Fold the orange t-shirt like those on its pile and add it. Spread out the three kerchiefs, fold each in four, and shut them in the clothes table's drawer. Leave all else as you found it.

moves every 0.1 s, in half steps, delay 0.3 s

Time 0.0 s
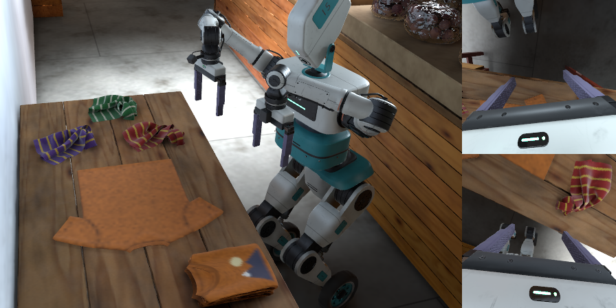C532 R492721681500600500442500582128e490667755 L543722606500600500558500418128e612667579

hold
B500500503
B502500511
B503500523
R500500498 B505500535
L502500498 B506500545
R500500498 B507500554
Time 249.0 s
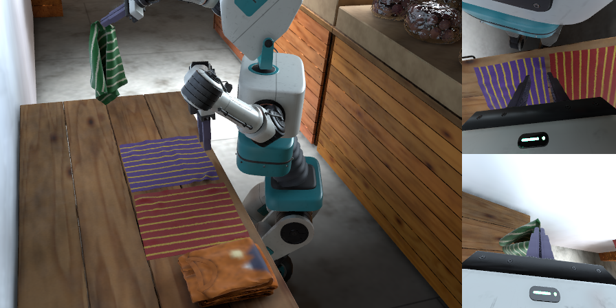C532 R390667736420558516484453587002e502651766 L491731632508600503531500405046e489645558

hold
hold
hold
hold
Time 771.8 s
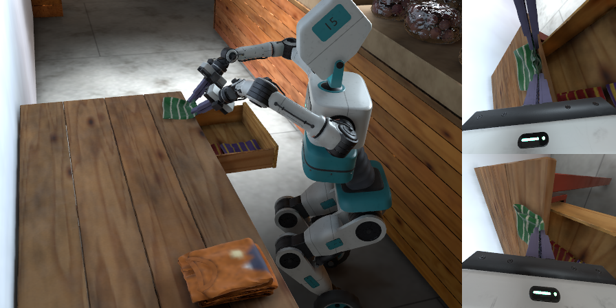C532 R470761767440566454570571512003e580716826 L475761744431563537570570512003e536690652

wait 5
R502486500500496500500 L500488498500498500500
R502472502500494500500 L502474498502496502500
R504464502500494500500 L504466498500494502500
R506462502500494500500 L506464498500494500500
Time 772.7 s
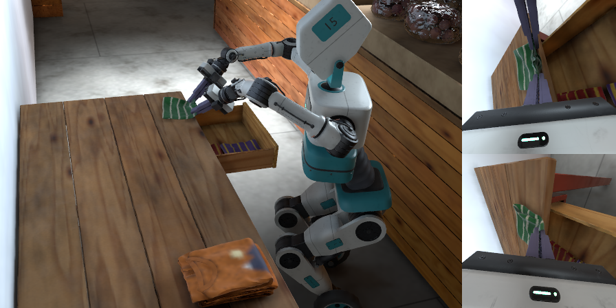C532 R470760767441566454570571512003e580716826 L475760744431562536570570513003e536689652

R510458503500494500500 L514460499e514472501
R516454505500496498500 L518456501500498500500
R524454504 L526454504500498498500
R530456504502498498500 L532456503500496498500
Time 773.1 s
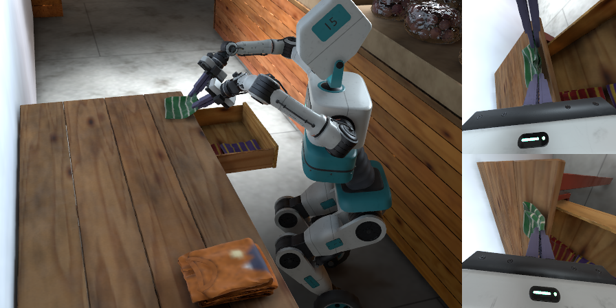C532 R471753767443566451569571515003e580715826 L476753744429562534569570515003e538686651

R536460503502498496500 L541460505500496498500
R543466505 L544466505500498496500
R544472505502500496500 L546472504502498496500
R544476503504498496500 L546478502502498496500
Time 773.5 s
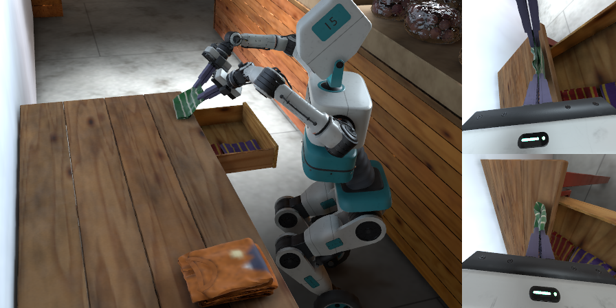C532 R478742768445568451570569517003e584712827 L484742745429563533570570517003e542679651

R534488499 L534488501500498496500
R518502499 L518500499500498498500
R508518499502500498500 L510518499500498498500
R504534498 L506534498
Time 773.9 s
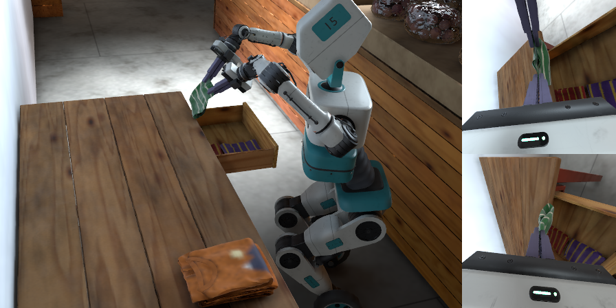C532 R487737769447570452571567519003e589712829 L493737746431564533572567518003e545675651

R502552498502500500500 L504552498500498500500e497512514
R500560500e512510505 L502560500e495514518
R502540500 L502540500
R500512500
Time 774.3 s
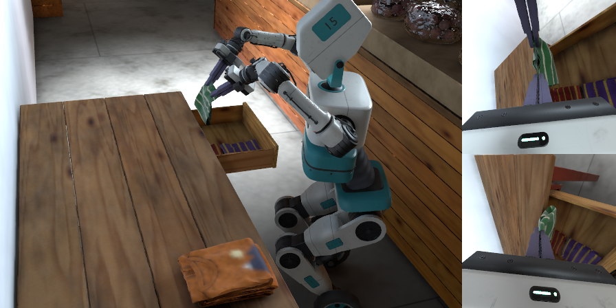C532 R488742768448570452572567519003e590713829 L494742745431565532572567519003e545676652

hold
L500500500
hold
hold
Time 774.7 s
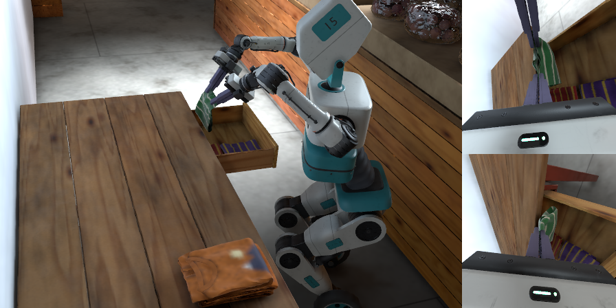C532 R488749768447570452572567519003e592714830 L495749745431565532572567519003e544678654

hold
hold
hold
hold
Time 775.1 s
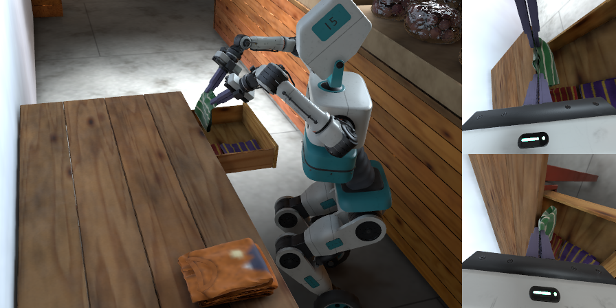C532 R488749768448571452572567519003e592714830 L495749745431565532572567520003e544678654

hold
hold
hold
hold
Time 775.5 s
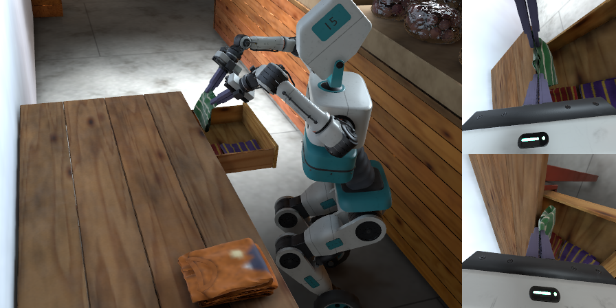C532 R488749768448571452572567520003e592714830 L495749745431565532572567520003e544678654

hold
hold
R498522500 L498522500500498500500
R496542502 L494542500498498500500
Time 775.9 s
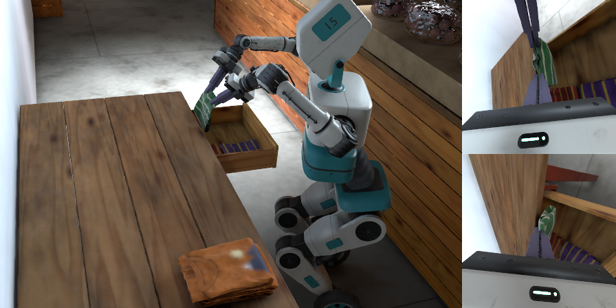C532 R488749768448571452572567520003e592714830 L495749745431565532572567520003e544678654

R496550502 L494550502498498500500
R498546500 L498548500498498498500
R500544502 L502544500500498498500
R502542504502500498500 L504540500500498496500
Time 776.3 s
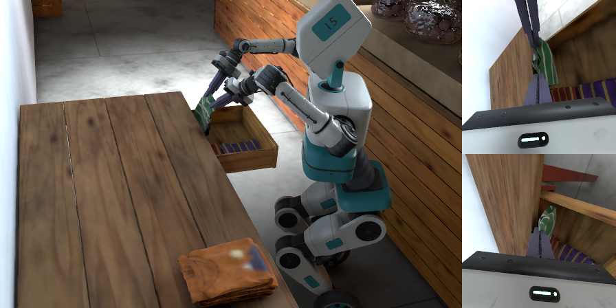C532 R488756769448571452572567520003e592716830 L494757745431565530572567520003e542681657

R508538503504500496500 L510538503502500494500
R514536505504502494500 L514538505502500494500
R521538506505502490500 L518538505501500490500
R523538508505500488500 L521538506503500488500e496512506
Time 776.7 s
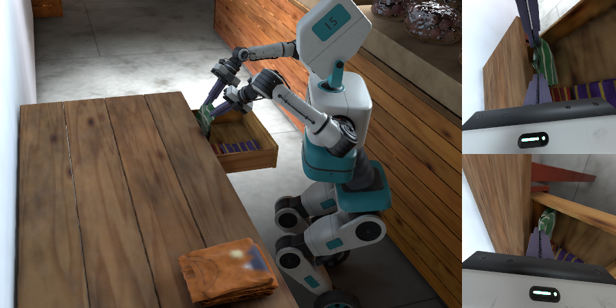C532 R488766769449572453573565520003e592718830 L495766746432567530573565521003e540686659

R523538506505500488500 L525538506503500486500e496514506
R525538508505502486500 L529538508501500486500
R527538510507502485500e502492500 L529536510503498484500
R529536510507500485500e500492500 L527536510503498484500
